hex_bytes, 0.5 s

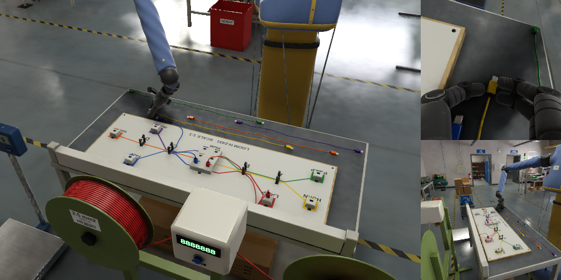R -319 1174 1639, -49 82 30, 31 -16 94, 19, tips 0 -22 159, 15 20 160, -15 20 158. Base. Camera 1184, 0 64 76, 100 0 0

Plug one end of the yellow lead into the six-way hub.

8138027EE800800800ED38008417FF8007C58058007CA806800800800
